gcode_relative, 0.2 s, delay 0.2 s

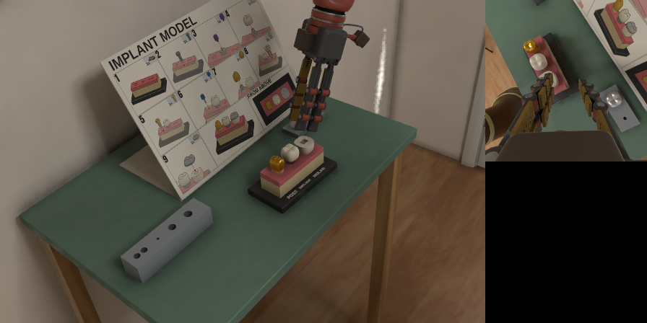R 730 -70 105, 2 42 -91, 88 -45 -18, 44. Camera 170 646 747, 55 -54 -64, -74 -66 -9

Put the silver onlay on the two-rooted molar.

G91 G1 X8.1 Y-8.2 Z-3.9 A-2.8 B2.6 C-7.0 S44.1
